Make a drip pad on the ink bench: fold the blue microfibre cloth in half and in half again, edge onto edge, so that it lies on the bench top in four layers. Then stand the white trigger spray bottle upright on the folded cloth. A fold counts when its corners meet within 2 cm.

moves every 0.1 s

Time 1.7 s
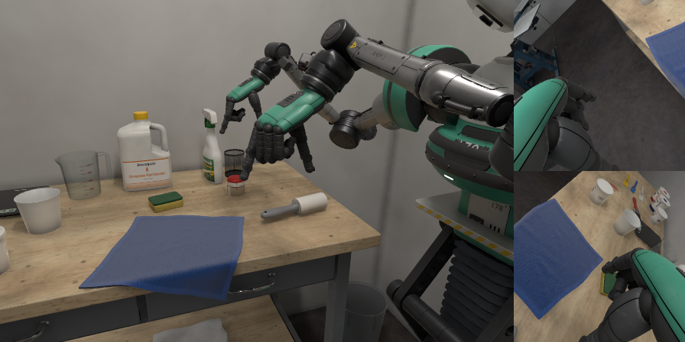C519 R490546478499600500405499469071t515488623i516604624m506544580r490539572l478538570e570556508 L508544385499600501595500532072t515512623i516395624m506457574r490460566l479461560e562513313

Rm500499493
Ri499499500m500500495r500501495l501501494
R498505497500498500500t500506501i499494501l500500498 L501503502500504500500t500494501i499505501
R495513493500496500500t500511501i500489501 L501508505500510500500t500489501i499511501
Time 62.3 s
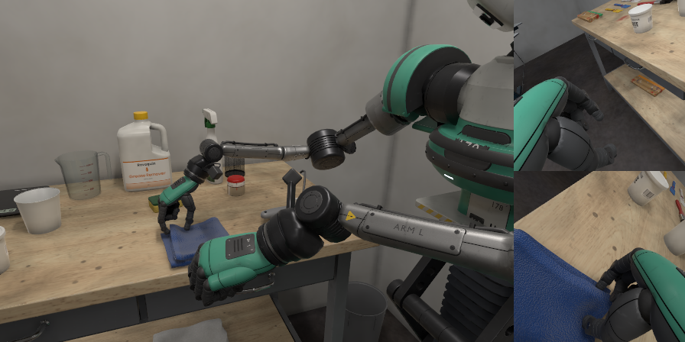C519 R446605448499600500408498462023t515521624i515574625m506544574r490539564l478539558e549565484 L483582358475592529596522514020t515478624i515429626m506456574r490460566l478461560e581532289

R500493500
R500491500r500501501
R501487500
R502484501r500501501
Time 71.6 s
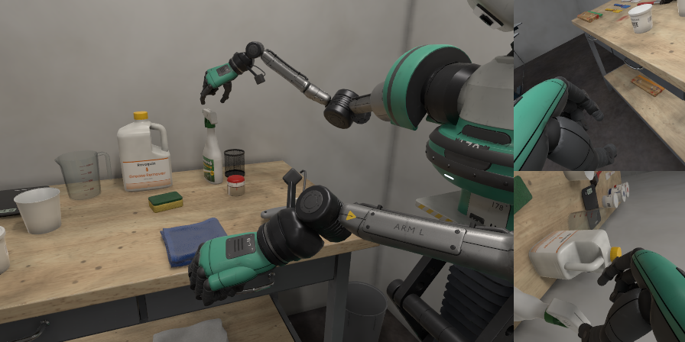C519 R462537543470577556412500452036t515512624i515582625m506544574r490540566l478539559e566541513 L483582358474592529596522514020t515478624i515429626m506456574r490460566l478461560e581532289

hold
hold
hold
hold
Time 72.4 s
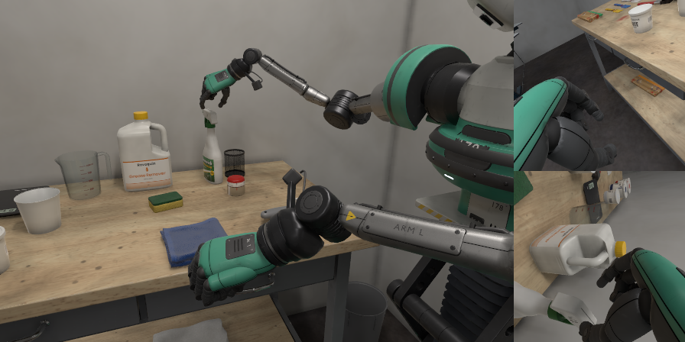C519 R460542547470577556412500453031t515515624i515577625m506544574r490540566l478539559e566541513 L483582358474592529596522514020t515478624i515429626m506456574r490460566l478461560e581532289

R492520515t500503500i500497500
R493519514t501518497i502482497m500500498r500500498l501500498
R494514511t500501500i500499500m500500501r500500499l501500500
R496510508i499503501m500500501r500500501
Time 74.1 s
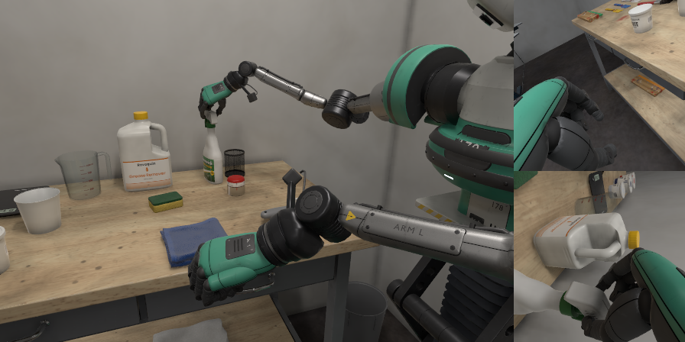C519 R457551554470577556412500453019t515521624i515565625m506544575r490540566l479539559e565541512 L483582358475592529596522514020t515478624i515429626m506456574r490460566l478461560e581532289

R500499500i500496500
Ri500496500
Ri500495500
Ri500495500
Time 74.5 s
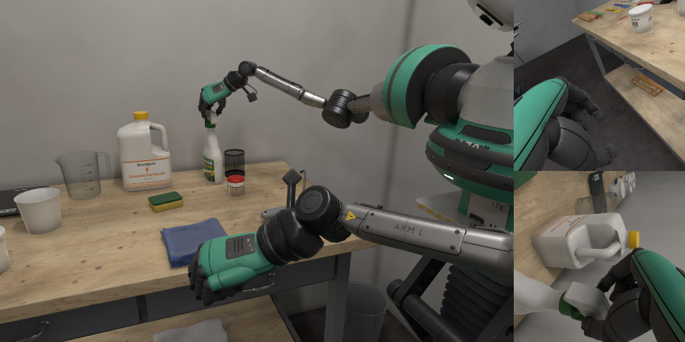C519 R457551554470577556412500453016t515520624i516560625m506544575r490540566l479539559e564540512 L483582358474592529596522514020t515478624i515429626m506456574r490460566l478461560e581532289

Ri501495500
Ri501495500
Rt500507499i501495498
Rt501518496i502485493m500500497r500500498l500500498
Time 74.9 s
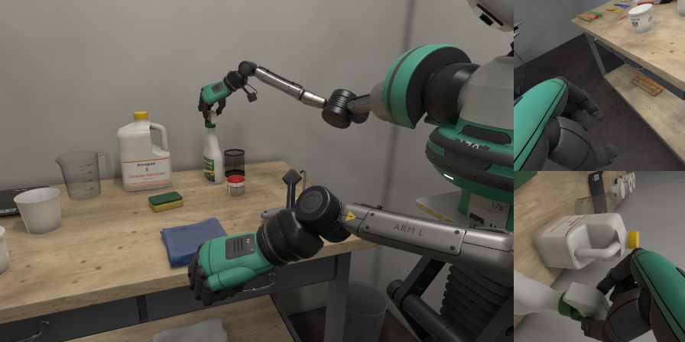C519 R457551554470577556412500453015t515520624i516556626m506544575r490540566l479539559e564540512 L483582358475592529596522514020t515478624i515429626m506456574r490460566l478461560e581532289

Rt502529492i504476488r500500497
Rt503530491i506473486m500500497l501500497
Ri506472486m500500497r500500497
Ri505472486m500500497r500500497l501500498
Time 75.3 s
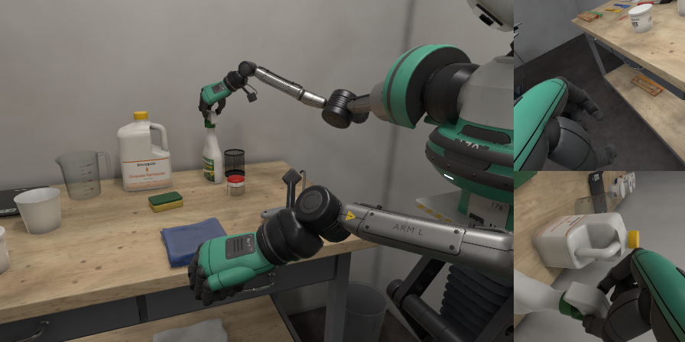C519 R457551554470577556412500453011t515523624i516556625m506544571r490540563l479539557e564540512 L483582358475592529596522514020t515478624i515429626m506456574r490460566l478461560e581532289

Rm500500497l500500498
Rm500500497r500500497l500500498
hold
Rt503529490m500500497r500501497l500501498
hold
Rm500500497r500501498l500501498
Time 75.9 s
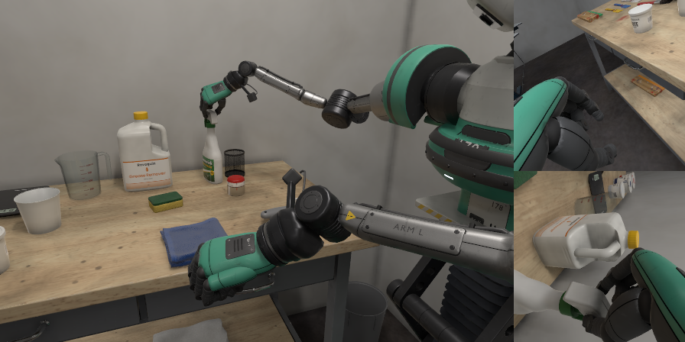C519 R457551554470577556412500453011t515523624i516556625m506544566r490540559l479540553e564540512 L483582358475592529596522514020t515478624i515429626m506456574r490460566l478461560e581532289

hold
Rm500501498r499501498
Rm500501498l500501499
hold
R500499499r500502499
R500493496
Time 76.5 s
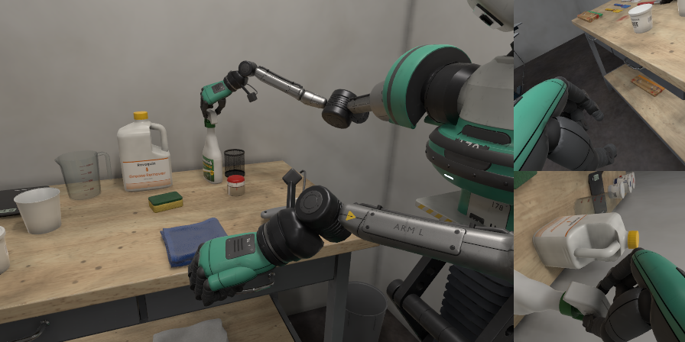C519 R457551554470577556412500453012t515524624i516556625m506545563r490542556l478542551e564540512 L483582358474592529596522514020t515478624i515429626m506456574r490460566l478461560e581532289

R500486493
R500478489
R501470484
R502461478
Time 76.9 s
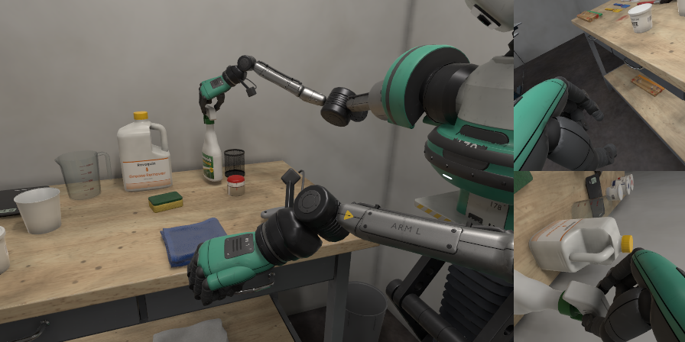C519 R456546551470577556412500453012t516524624i517556625m506545563r490543556l478542551e564538513 L482582358475592529596522514020t515478624i515429626m506456574r490460566l478461560e581532289

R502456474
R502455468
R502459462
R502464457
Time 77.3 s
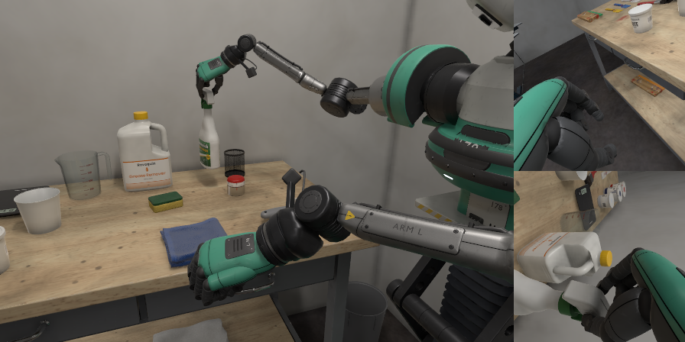C519 R457529539470577557412500453012t517524624i517556625m506545563r490543556l478542551e563531514 L482582358475592529596522514020t515478624i515429626m506456574r490460566l478461560e581532289

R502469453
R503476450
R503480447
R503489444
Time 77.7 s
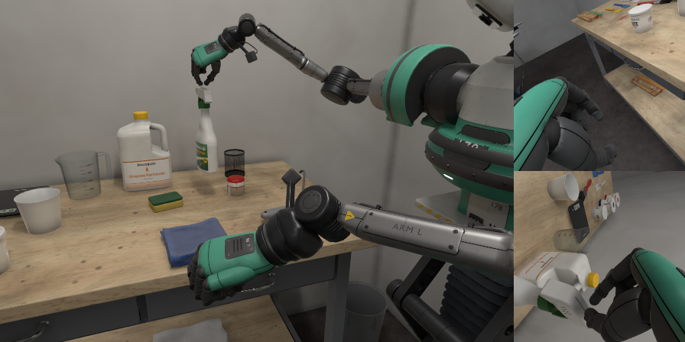C519 R457518519469576557412500453000t516535621i518544621m506545563r490543556l478542551e564521515 L483582358475592529596522514020t515478624i515429626m506456574r490460566l478461560e581532289

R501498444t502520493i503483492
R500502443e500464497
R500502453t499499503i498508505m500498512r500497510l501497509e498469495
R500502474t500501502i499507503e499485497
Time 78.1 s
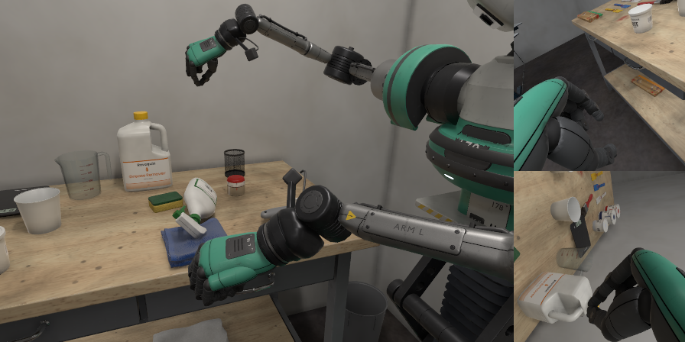C519 R457517496470576557412500453000t515535623i518545623m507544565r490542557l478541553e564507515 L483582358475592529596522514020t515478624i515429626m506456574r490460566l478461560e581532289

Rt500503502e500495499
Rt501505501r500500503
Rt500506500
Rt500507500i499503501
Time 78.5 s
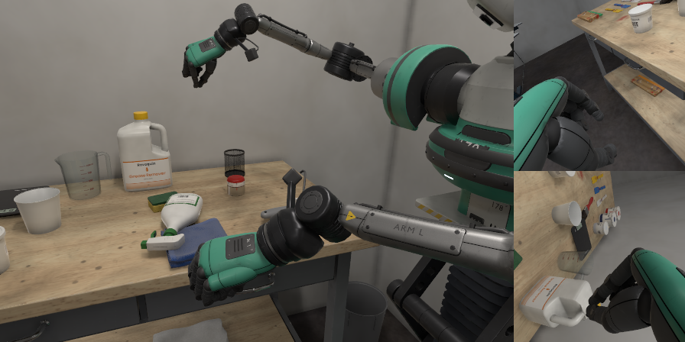C519 R458518495470577557412500453000t515536625i518548625m506543574r490540566l479539560e564506514 L483582358474592529596522514020t515478624i515429626m506456574r490460566l478461560e581532289

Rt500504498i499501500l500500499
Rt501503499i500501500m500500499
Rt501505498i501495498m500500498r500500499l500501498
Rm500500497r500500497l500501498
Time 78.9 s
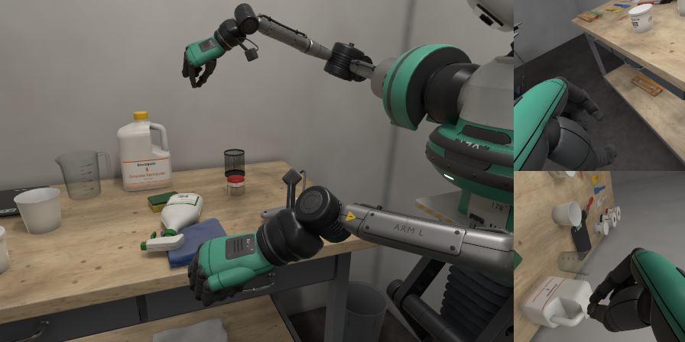C519 R457517495470577557412500453000t515539624i517551625m506543574r490540566l479539559e564506514 L483582358475592529596522514020t515478624i515429626m506456574r490460566l478461560e581532289

Rm500500497l501500498
Rm500500497r500500497l501500498
Rm500500497r500501498l500501498
Rt501504499i500497499r500500498l500500499
Rt500495501i500509502m499499507r500500499l500500499
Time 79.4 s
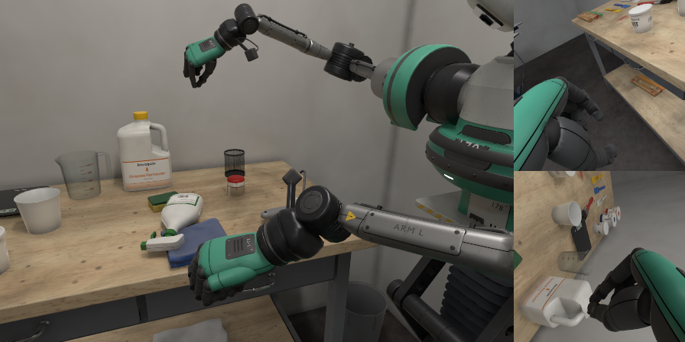C519 R457518495470577557412500453000t515540624i517551625m507543569r490541562l479540556e564506514 L483582358475592529596522514020t515478624i515429626m506456574r490460566l478461560e581532289

Rt500479503i501529504m498507532r500500501
Rt498461502i504542502m499532551r500500502l500500501
Rt501461499i504541498m499557546r500501503l501499502
Rt501469496i505524497r500500502l501499503
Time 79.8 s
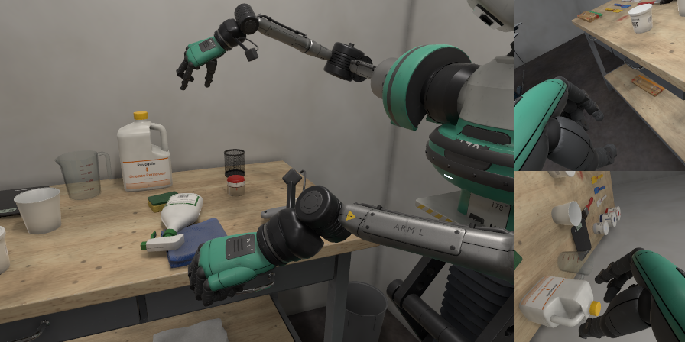C519 R457518495470577557412500453059t514507627i519591628m504570620r490541563l479539557e564506514 L483582358474592529596522514020t515478624i515429626m506456574r490460566l478461560e581532289

Rt501481496i504514497m503534506r500500502
Ri503508498m502516500r500500502l500500502
Rr500500502
R500501498t500506501i501498500m500496499
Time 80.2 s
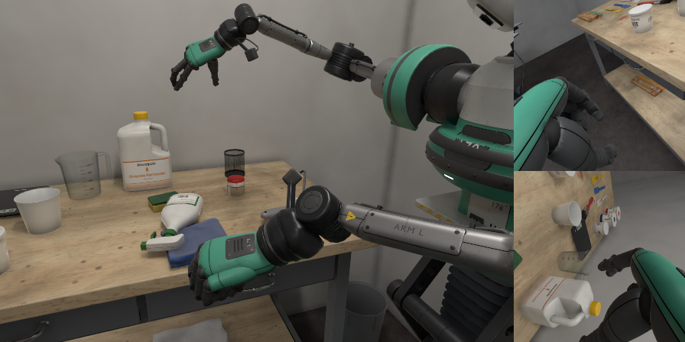C519 R457518495470577557412500453096t515488623i523605625m507606626r490541566l479539559e564506514 L483582358474592529596522514020t515478624i515429626m506456574r490460566l478461560e581532289

R499508492498502500500t500512502i500491501m500489500
R498517484497504501500t500515501i500486501m500489500
R497526475495505501500t500512500i500488500m500488500
R496532468494506501500t500509500i500490500m500489500
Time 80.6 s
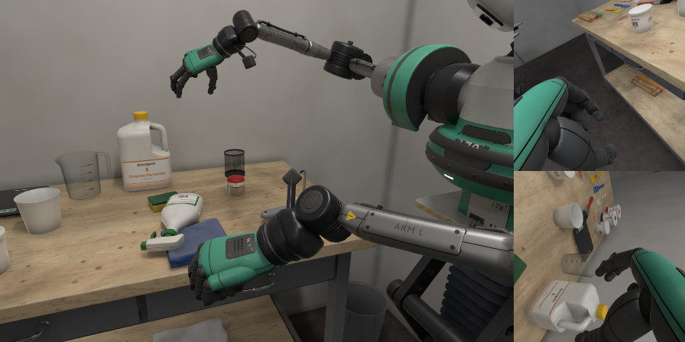C519 R457524489471579555410497457074t515503625i524591626m507593626r490541566l479539559e563504514 L483582358474592529596522514020t515478624i515429626m506456574r490460566l478461560e581532289

R496536465493507502500t500510500i500489500m500488500
R495537464492508502500t500506500i500489500m500488500
R495538463492508502500i500496500m500495500
R495538463492508502500t500503500i500496500m500495500
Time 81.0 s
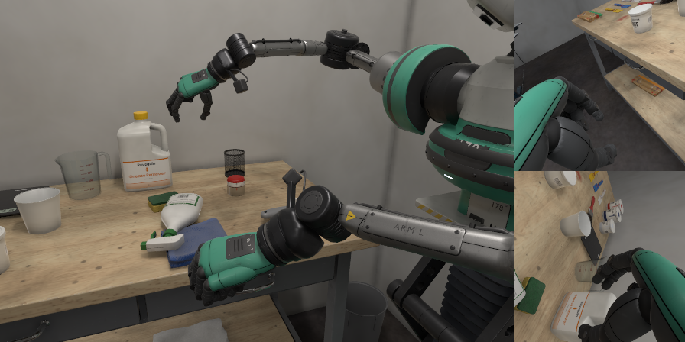C519 R454539474475583550406491467053t515511625i524580626m506579626r490541566l479539559e558496508 L483582358474592529596522514020t515478624i515429626m506456574r490460566l478461560e581532289

R496538463492508502500t500503500
R495537463492508502500t500503500
R495538463492508502500t500501500
R495538464492508502500t501508499i500495499m500496499r500500498l500501499
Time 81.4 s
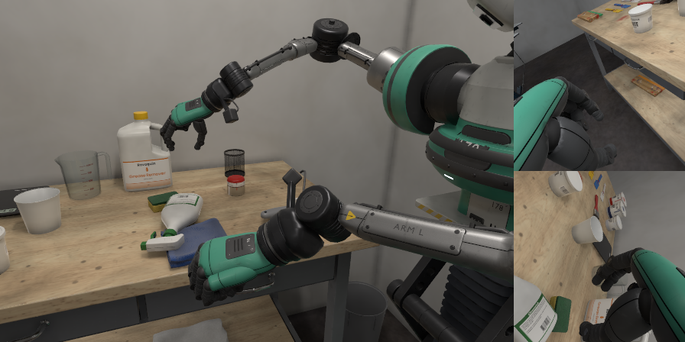C519 R452555459478587543403486479048t515514625i524578626m506577626r490541566l479539559e548491498 L483582358474592529596522514020t515478624i515429626m506456574r490460566l478461560e581532289

R495538464492508502500t500502500i500499500m500500499r499500500l500501500
R495538464492508503500i500501500m500501500
R495540467492508503500r500500501l500500501
R494542471493507502500i500501500
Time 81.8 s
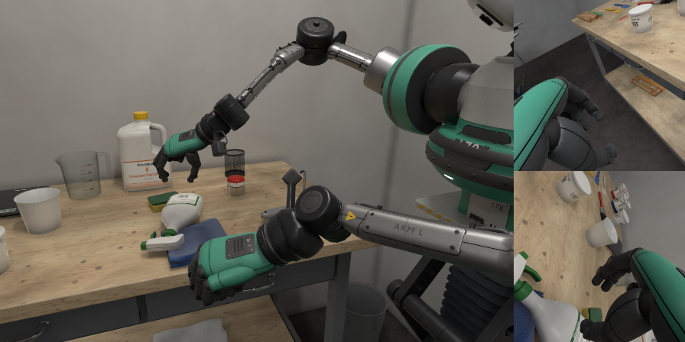C519 R450571444479591536402481492045t515517625i524577626m506577625r490541566l479540559e536493485 L483582358474592529596522514020t515478624i515429626m506456574r490460566l478461560e581532289

R494542479494506501500
R494540487495504501500
R494532496497502501500
R496523502499501501500
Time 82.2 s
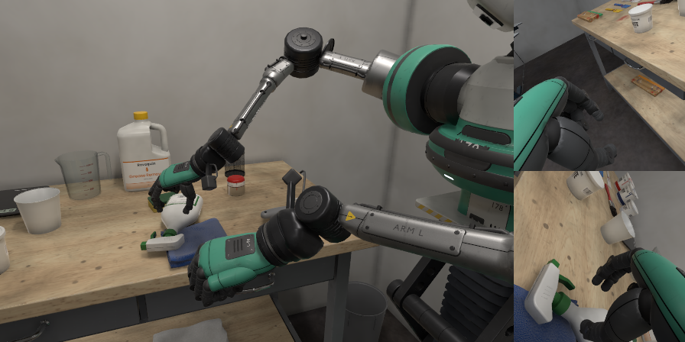C519 R447587437481593531402480499046t515516625i524577626m506577625r490541566l478539560e529500476 L483582358475592529596522514020t515478624i515429626m506456574r490460566l478461560e581532289

R498511503
hold
hold
hold
hold
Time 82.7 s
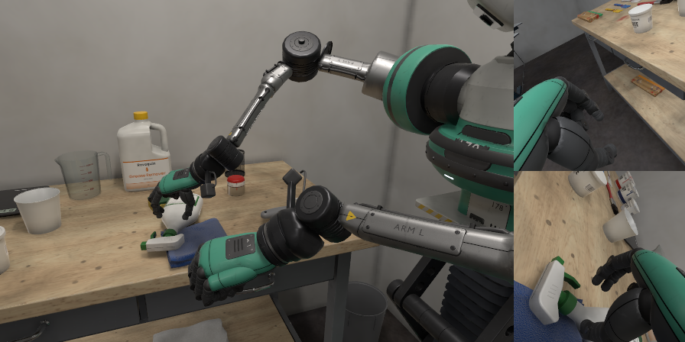C519 R447590438480593531402479499046t515516625i524577626m506577625r490541566l478539560e528502476 L483582358474592529596522514020t515478624i515429626m506456574r490460566l478461560e581532289

L500500500
R500498500 L500503501e503518501
Re502505505 L500507501e506536502
Re503508506 L501513500e507547503
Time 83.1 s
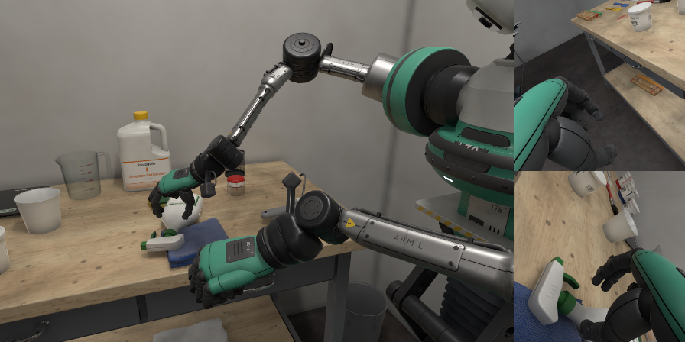C519 R447590438480593531402479499046t515516625i524577626m506577625r490541566l478539560e528502476 L483584358475592529597522514020t515478624i515429626m506456574r490460566l478461560e582538290

Re503509507 L500516500e506549505
Re503510507 L500518500e506550506
Re504511507 L500518501e505549507
R500499500e503512507 L500518501e504547508
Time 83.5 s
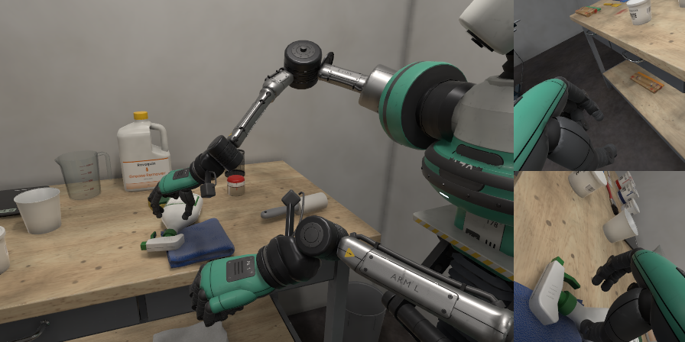C519 R447590438480593531402479499046t515516625i524577626m506577625r490541566l478539560e529507479 L483592358475592529597522514020t515478624i515429626m506456574r490460566l478461560e584558292

Re503511506 L500516501e504544509
Re502509505 L500512500e504538510
R500500500e502507503 L500509500e504532511
L500504501e504526512
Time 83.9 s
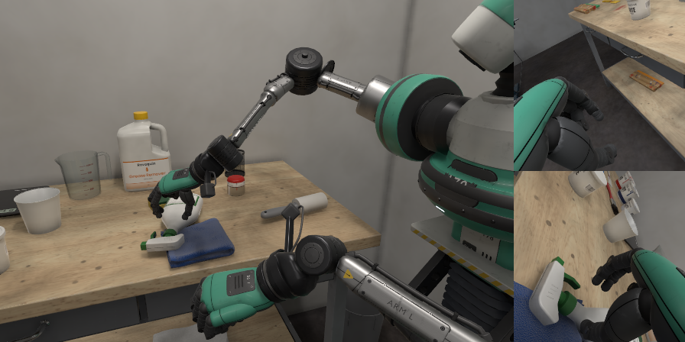C519 R447590438480593531402479499046t515516625i524577626m506577625r490541566l478539560e530511481 L482597358475592529596522515020t515478624i515429626m506456574r490460566l478461560e586574296

Le504517510
hold
hold
hold
hold
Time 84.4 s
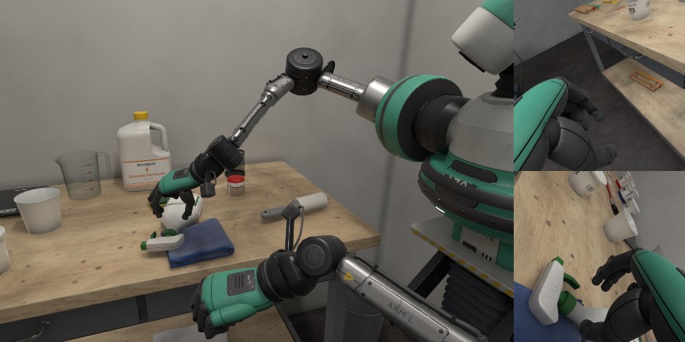C519 R447590438480593531402479499046t515516625i524577626m506577625r490541566l478539560e530511481 L483597358474592529596522515020t515478624i515429626m506456574r490460566l478461560e587578298

R498505502499500499500t500502500i500499500m500499500
R497509504498500498500t501510498i500495499m500496499r500500499l500500499
R496515507497499497500t500503500i500498500m500498500r500499500l501500500
R495518508496499497500t500507499i500496499m500496499r500500499
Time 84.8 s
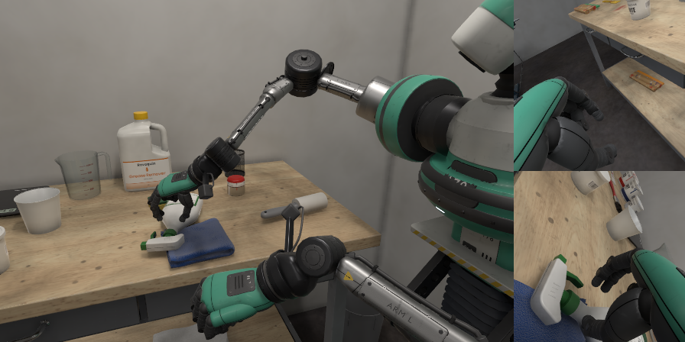C519 R446593439482594529402482499037t516523624i524574625m506575625r490540566l479539559e530512482 L483597358475592529596522515020t515478624i515429626m506456574r490460566l478461560e587578298

R495522509496499497500t501515497i499492499m500492498r500500497l500500498
R495522509497500497500t500498500i500499500m500499500r499500500l500499500
R496521507498500498500i500502501m500502501r500500501l500500501
R497517505
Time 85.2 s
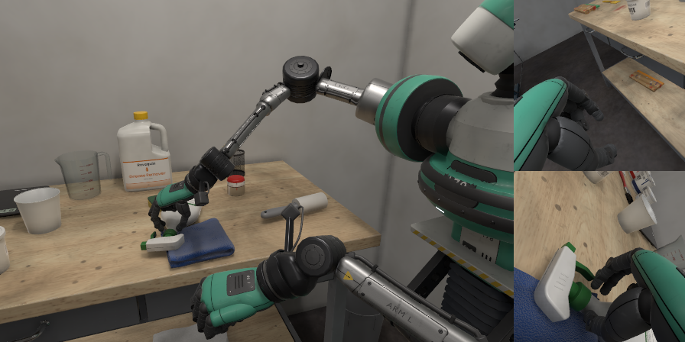C519 R444602442486596525401486500032t516525624i523572625m506572625r490540565l479539559e529516482 L482597358475592529596522515020t515478624i515429626m506456574r490460566l478461560e587578298

R498512504
R499509503
L501500500
hold
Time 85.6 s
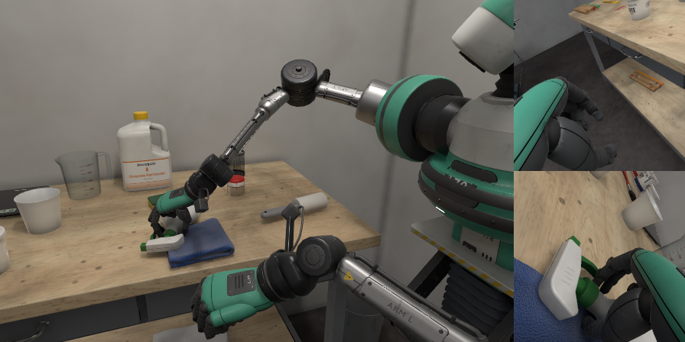C519 R443606443486596524401485499038t515520624i523573625m506574625r490540566l479539560e528518481 L483597358474592529596522515020t515478624i515429626m506456574r490460566l478461560e587578298

Ri501501500
Rt499499501
Rt499502501i501497500m500497500
Rt500505500i500495500m500495500
R500500500t500506500i500495500
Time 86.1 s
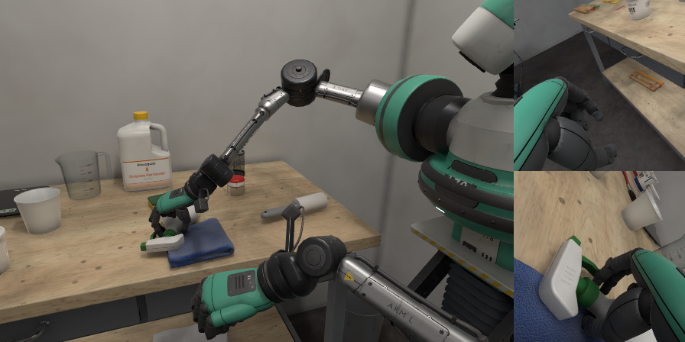C519 R443606443486596524401486500032t515522625i524569625m506570625r490540566l479539560e528518482 L483597358474592529596522515020t515478624i515429626m506456574r490460566l478461560e587578298

R500499501t500506500i500495500m500495500
R499499501t500505500i500495500m500495500
Rt500506500i500495500m500495500
Rt500501499i500494500m499500500
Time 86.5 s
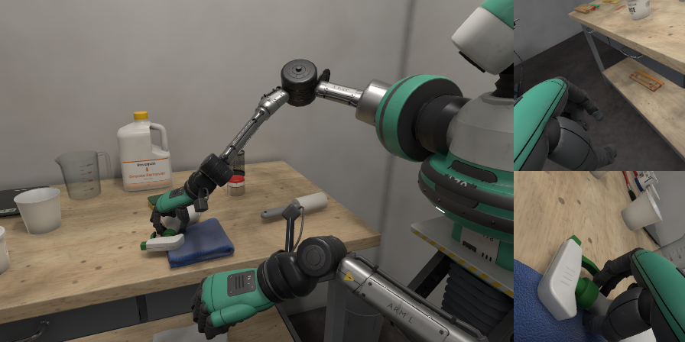C519 R443606443486596524401486499025t515525625i524564626m507566626r490540566l479539560e528518482 L483597358475592529596522515020t515478624i515429626m506456574r490460566l478461560e587578298

R500500500i500494500m500501500
Rt500511497i499496498m500495498l500500499
Rt502526493i498489496m500488496r500500497l500500497
Rt504539485i497483493m499482493
Rt505541482i497481493m499481492r500500497l501500497
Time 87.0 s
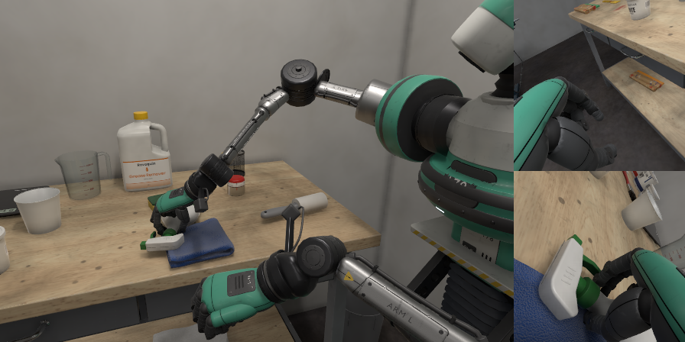C519 R443606443486596524401486500021t515528624i524562625m507565625r490540564l479539558e528518482 L483597358475592529596522515020t515478624i515429626m506456574r490460566l478461560e587578298

Rr500500497l501501498
R500499500499500500500r500500497l501501498
R499495500497500500500i496481492r500500497l500500498
R499491500495500500500t504540482i496480492m498480491r500500497l500500498e505493505
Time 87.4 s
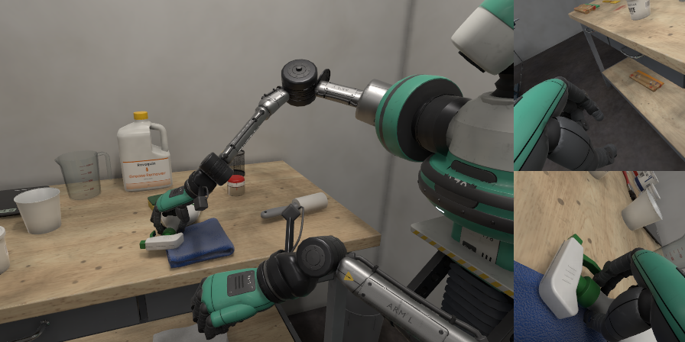C519 R443605444486597522401486500020t516529624i524562625m507565625r490540560l479540555e528518482 L483597358475592529596522515020t515478624i515429626m506456574r490460566l478461560e587579298

R498486500493501500500e506488504
R498481500490501500500r500501497l500501498e508491509
R497477501488502500500e511493514
R497476502487502500500e512497517
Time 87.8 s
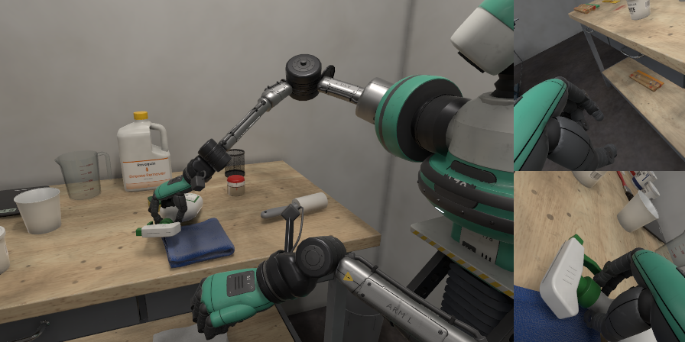C519 R442598444487599509401486504020t515529624i524562625m506565625r491541557l479541552e531515486 L483597358475592529596522515020t515478624i515429626m506456574r490460566l478461560e587579298

R497476502487502501500r499501499l500501498
R497478502487502501500
R497482502490502500500
R497486502492502500500r500501499
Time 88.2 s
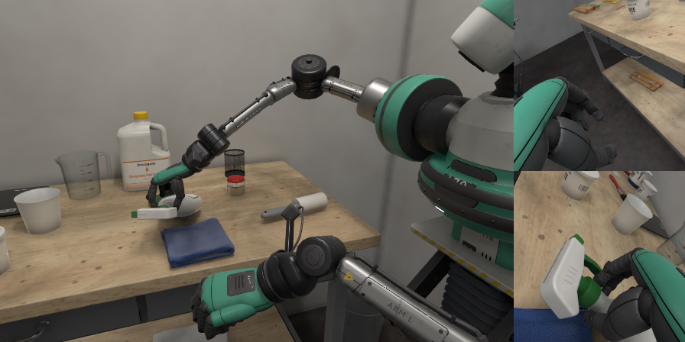C519 R441591444486599493401487508020t515529624i524562625m506565625r490542557l478542551e536515492 L483597358475592529596522515020t515478624i515429626m506456574r490460566l478461560e587578298

R499491501
hold
hold
hold
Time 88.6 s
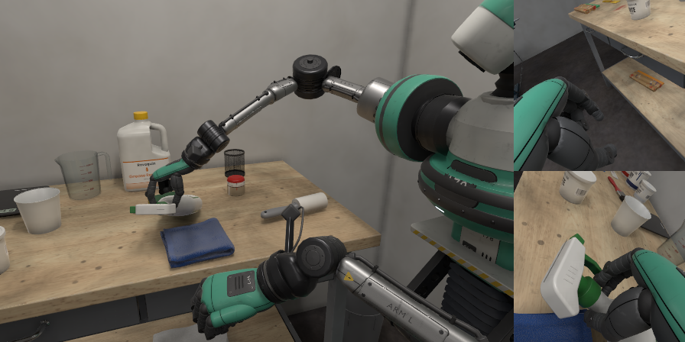C519 R440589444486599490401487509020t515529624i524562625m506565625r490542556l478542551e537515493 L483597358475592529596522515020t515478624i515429626m506456574r490460566l478461560e587578298

R499495503497501500500
R498490505493502501500
R496483508489503501500
R496480509486504501500
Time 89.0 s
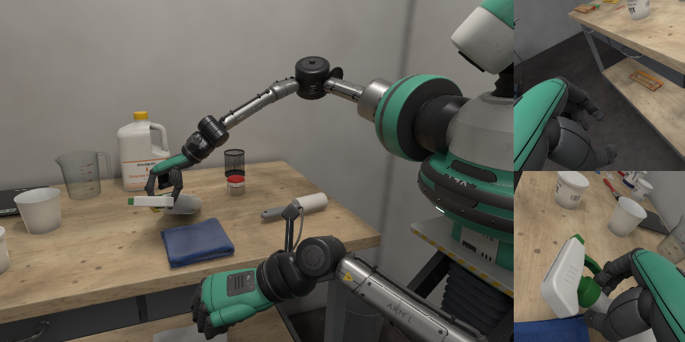C519 R439585446485597480402487514020t515529624i524562625m506565625r490542556l478542551e539516496 L483597358475592529596522515020t515478624i515429626m506456574r490460566l478461560e587578298

R495478511484505501500
R496479511483505502500
R496479513483505502500
R497481514484505503500
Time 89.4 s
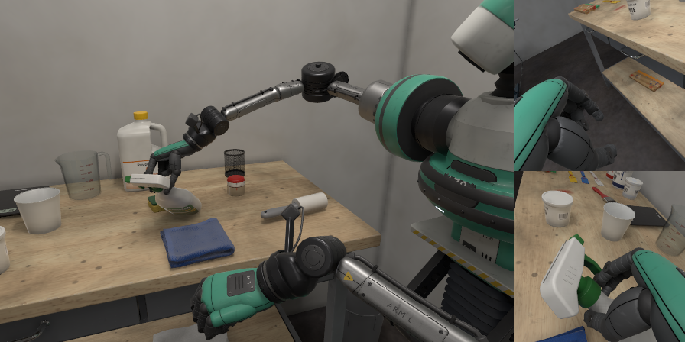C519 R437577450480589459403489523020t515529624i524562625m506565625r490542556l478542551e544519502 L483597358475592529596522515020t515478624i515429626m506456574r490460566l478461560e587578298

R498482516484506503500
R499485516484506503500
R499486517484506503500
R500487517484506504500
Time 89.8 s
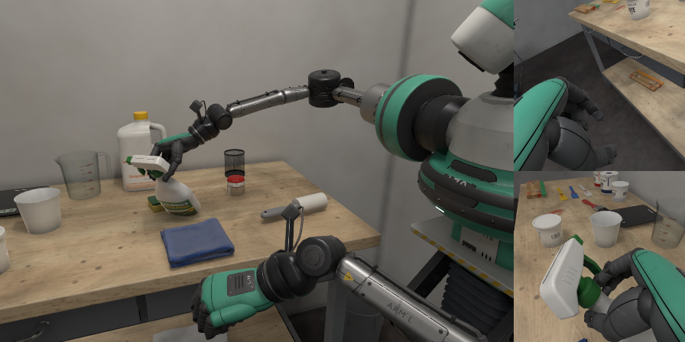C519 R436571457472577443406491534020t515529624i524562625m506565625r490542556l478542551e550524507 L483597358475592529596522515020t515478624i515429626m506456574r490460566l478461560e587578298

R502488517484506504500
R503490517484507504500
R504491518485507505500
R505492518485507505500
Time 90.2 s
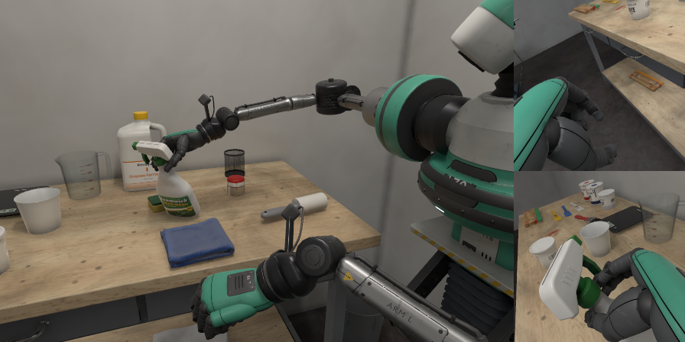C519 R436568463463563432410494543019t514529624i524562625m506565625r490542556l478542551e557531512 L483597358475592529596522515020t515478624i515429626m506456574r490460566l478461560e587578298

R507494517485507505500
R508496517485507506500
R509498517485507507500
R510500516486507506500
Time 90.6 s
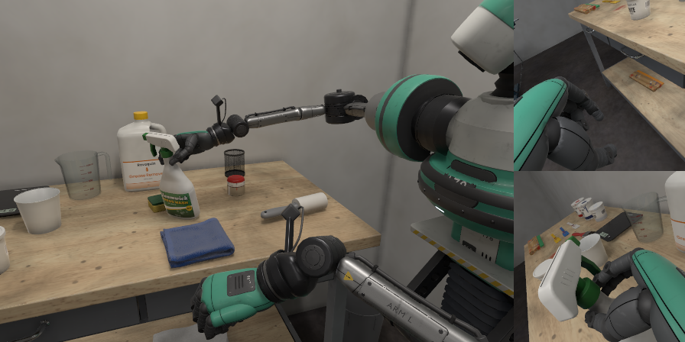C519 R439565471450542424415497553019t514529624i524562625m506565625r490542556l478542551e565540516 L483597358475592529596522515020t515478624i515429626m506456574r490460566l478461560e587578298

R510501515487507506500
R509502512488506505500
R507503509491505504500t507540481m499479491r500501500
R505503505494503503500
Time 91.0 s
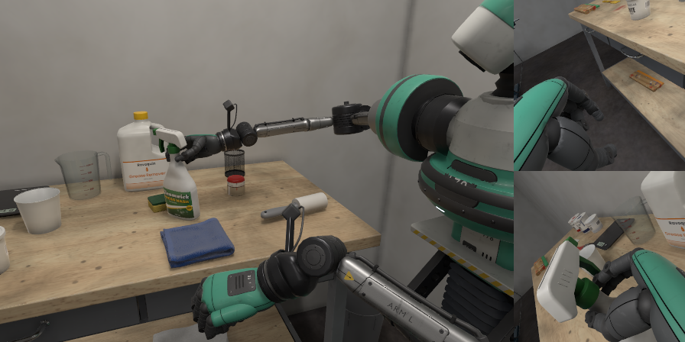C519 R442565475443528423420499560019t514529624i524562625m506565625r490543556l478542551e572549517 L483597358475592529596522515020t515478624i515429626m506456574r490460566l478461560e587578298

R503503502496502502500
hold
R501502500
hold
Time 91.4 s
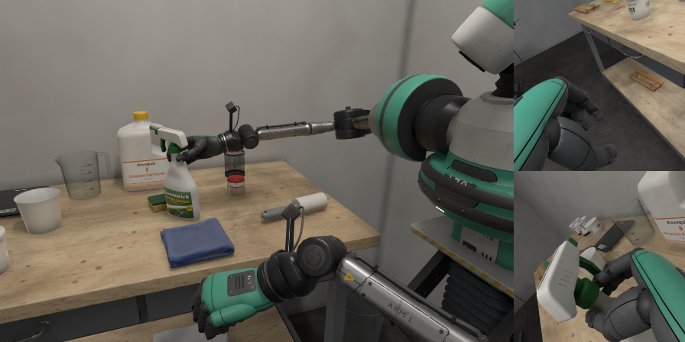C519 R443565476441524423421499561019t513529624i524562625m505565625r490543556l478542551e573553516 L483597358475592529596522515020t515478624i515429626m506456574r490460566l478461560e587578298

hold
R500495499e499492502
R500486499e500488503
R501475495e500492502
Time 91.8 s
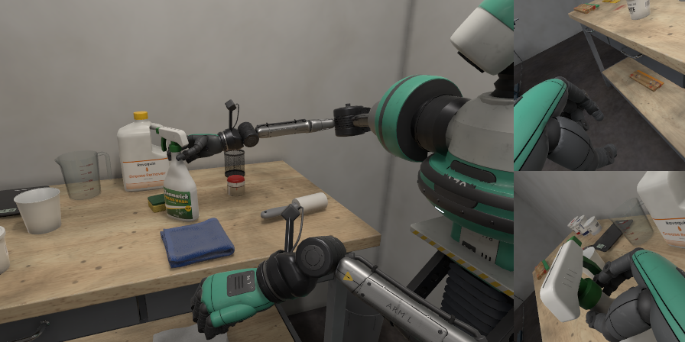C519 R443563476441525423421500561019t513529624i524561625m504565625r490543556l478542551e573551517 L482598358475592529596522515020t515478624i515429626m506456574r490460566l478461560e587579298

R504466489t509540482
R510471479
R514480471
R516490466
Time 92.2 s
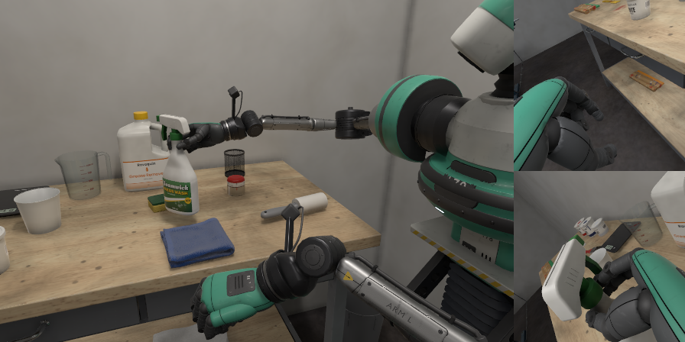C519 R446554467441525423421500561019t513529624i524561625m504565625r490543556l478542551e574553517 L483597358475592529596522515020t515478624i515429626m506456574r490460566l478461560e587579298

R516494464e500513496
R516497463
R516498463500499500500
R516498463
